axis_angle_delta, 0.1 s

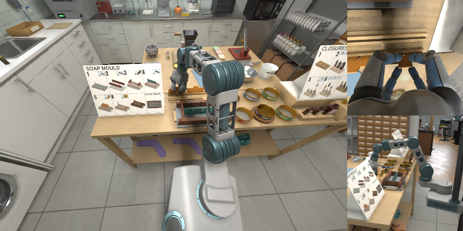R 649 242 75, 21 16 -96, 53 81 25, 33, tips 0 -26 158, 26 0 157, 0 26 157, -26 0 157. Base. Camera 13 174 605, 59 9 -80, 15 -99 0

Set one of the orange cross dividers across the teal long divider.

rotation: 0.17 -0.85 -0.49 0.1; gripper: 3.1; thumb: 0.0 0.3 0.0; index: -0.3 0.0 0.0; middle: 0.0 -0.3 0.0; ring: 0.3 0.0 0.0
